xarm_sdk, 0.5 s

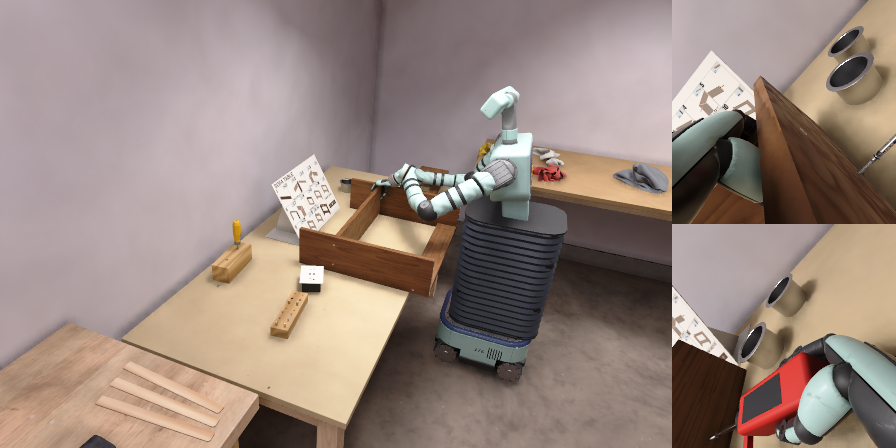R 619 -129 775, 10 100 -1, 92 -9 -37, 32, tips -7 18 101, 19 59 105, 7 66 106. L 618 103 825, 21 -1 -98, -98 1 -21, 13, tips 13 -25 104, 18 -50 106, 5 -51 106. Base. Camera 47 2126 1787, 32 -82 -47, -92 -38 4
right.set_servo_cartesian([618.5, -129.1, 775.4, -91.5, -68.1, -4.1])
right.set_gripper_position(340)
right.move_thumb(-7.4, 17.8, 100.7)
right.move_index(18.9, 59.4, 104.9)
right.move_middle(7.0, 65.9, 106.0)
left.set_servo_cartesian([618.0, 102.7, 825.4, -167.7, -0.4, -90.6])
left.set_gripper_position(136)
left.move_thumb(12.8, -24.8, 104.1)
left.move_index(17.7, -50.1, 105.5)
left.move_middle(4.8, -50.5, 105.7)
base.move(0.0, 0.0, 0.0)

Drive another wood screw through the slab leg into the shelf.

right.set_servo_cartesian([618.5, -122.5, 775.3, -91.2, -68.1, -4.4])
right.set_gripper_position(184)
right.move_thumb(0.8, 38.8, 96.7)
right.move_index(18.0, 52.3, 103.1)
right.move_middle(6.0, 53.8, 103.0)
left.set_servo_cartesian([617.8, 102.3, 825.8, -166.8, -0.3, -90.6])
left.set_gripper_position(0)
left.move_thumb(18.6, -58.9, 87.1)
left.move_index(16.3, -26.1, 93.5)
left.move_middle(4.0, -35.9, 98.6)
base.move(0.0, -0.1, 0.0)
